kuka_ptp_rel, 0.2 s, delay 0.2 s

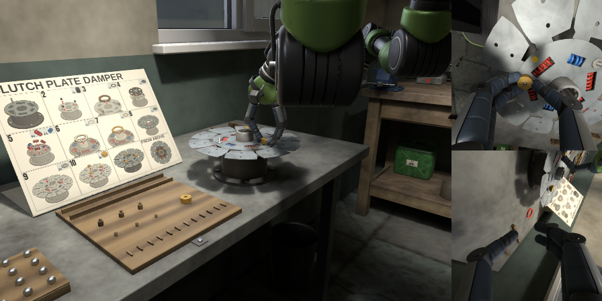R joints 55 5 96 24 -94 -121, 431 -447 158, 50 70 -52, -2 61 80, 26, tips 0 -23 146, 12 21 147, -12 21 147. L joints -55 7 93 -36 -82 -115, 397 -116 103, 0 -1 -100, 98 19 0, 13, tips 0 15 144, 12 -17 146, -12 -12 145. Torso joints 795. Base. Camera -85 558 347, 64 -70 -32, -74 -67 -1

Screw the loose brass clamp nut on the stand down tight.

R: PTP_REL {A1 -0.06, A2 -0.05, A3 0.09, A4 -0.03, A5 0.00, A6 0.06}
L: PTP_REL {A1 0.15, A2 -0.58, A3 0.60, A4 1.07, A5 2.06, A6 -3.09}
L: GRIP(0.3)
L: SET_middle({middle_x 0.0, middle_y -1.7, middle_z 1.3})
